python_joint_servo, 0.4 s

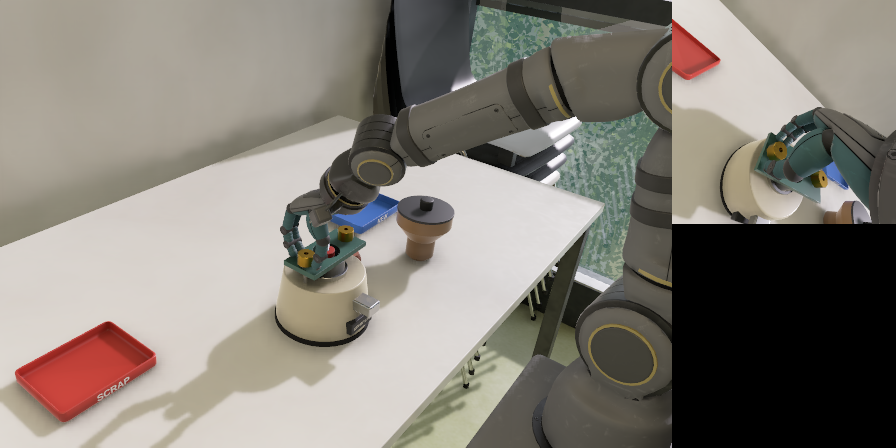R joints 7 -1 15 125 -29 24 43, 469 38 873, -1 1 -100, 98 -20 -1, 30, tips 13 18 104, 20 61 105, 6 60 105. Torso joints 422. Base. Camera 27 594 1334, 50 -71 -50, -79 -61 6
arm.servo_j([0.114, -0.017, 0.261, 2.173, -0.498, 0.423, 0.750])
arm.gripper.move(0.030)
arm.move_thumb(0.013, 0.018, 0.104)
arm.move_index(0.020, 0.061, 0.105)
arm.move_middle(0.006, 0.060, 0.105)
torso.move(0.422)
base.move(0.000, 0.000, 0.000)

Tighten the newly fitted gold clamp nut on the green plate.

arm.servo_j([0.142, 0.004, 0.120, 2.148, 0.480, 0.419, -0.697])
